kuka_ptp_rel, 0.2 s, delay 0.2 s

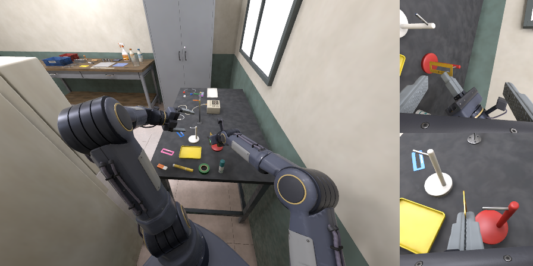R joints -43 71 11 55 -22 26 -3, 522 364 114, 35 63 -70, 88 -48 0, 0. L joints 64 3 8 101 60 63 -28, 424 468 246, 82 -34 -45, 38 -26 89, 105. Torso joints 491. Camera 37 57 663, 57 48 -66, 64 -77 0

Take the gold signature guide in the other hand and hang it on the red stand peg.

R: PTP_REL {A1 0.94, A2 -0.01, A3 0.56, A4 -0.31, A5 0.07, A6 0.34, A7 -1.03}
R: GRIP(0.0)
